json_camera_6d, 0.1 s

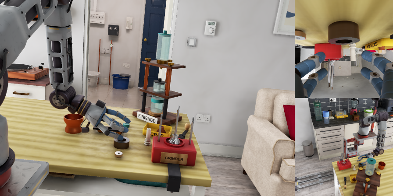R -89 115 999, 87 49 12, 2 -28 96, 68, tips 18 -42 146, 18 41 146, -18 42 146, -18 -42 146. Base. Camera 454, 10 -96 -26
{"arm": {"position": [-0.089, 0.115, 0.999], "rotation": [-0.501, 0.828, 0.250, 0.020, -0.278, 0.960], "gripper": 0.068, "thumb": [0.018, -0.042, 0.146], "index": [0.018, 0.041, 0.146], "middle": [-0.018, 0.042, 0.146], "ring": [-0.018, -0.042, 0.146]}, "base": [0.000, 0.000, 0.000]}

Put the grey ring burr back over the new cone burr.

{"arm": {"position": [-0.090, 0.125, 1.002], "rotation": [-0.504, 0.827, 0.250, 0.018, -0.279, 0.960], "gripper": 0.068, "thumb": [0.018, -0.042, 0.146], "index": [0.018, 0.041, 0.146], "middle": [-0.018, 0.042, 0.146], "ring": [-0.018, -0.042, 0.146]}, "base": [0.000, 0.000, 0.000]}
